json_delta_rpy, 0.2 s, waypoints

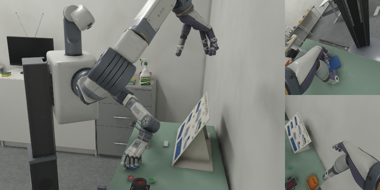R 369 -422 587, 0 0 -100, 100 0 0, 96, tips 15 -12 123, 21 106 124, 4 106 125, -13 107 122, -28 104 102. L 271 -133 -1, -2 -1 -100, 92 39 -2, 30, tips 16 -15 108, 16 -78 109, 6 -43 74, -10 -40 66, -21 -39 59. Base. Camera -166 -1198 733, 39 87 -31, 91 -40 3

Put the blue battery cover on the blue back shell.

{"right": {"position": {"x": 0.0, "y": -0.1, "z": -0.2}}, "left": {"position": {"x": 0.2, "y": 0.0, "z": -3.9}, "grip": 0.26, "thumb": {"thumb_x": 0.4, "thumb_y": -5.0, "thumb_z": -1.2}, "index": {"index_x": 0.6, "index_y": 4.2, "index_z": -1.8}, "middle": {"middle_x": 0.0, "middle_y": -0.3, "middle_z": -4.8}, "ring": {"ring_x": 0.0, "ring_y": -0.1, "ring_z": -4.7}, "little": {"little_x": 0.5, "little_y": -0.5, "little_z": -2.5}}, "base": {"forward": -0.1, "left": -0.6, "turn_left": 0.0}}
